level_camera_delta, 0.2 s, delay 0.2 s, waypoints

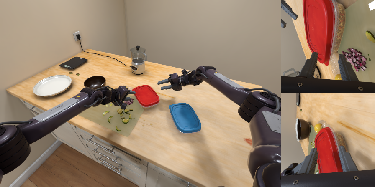R 133 493 632, -83 48 29, 52 85 6, 42. L -58 513 557, 56 55 61, -54 81 -24, 42. Camera 595, 0 66 75, 100 0 0

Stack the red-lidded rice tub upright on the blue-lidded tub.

R485530501515486497500 L507510502500499499500
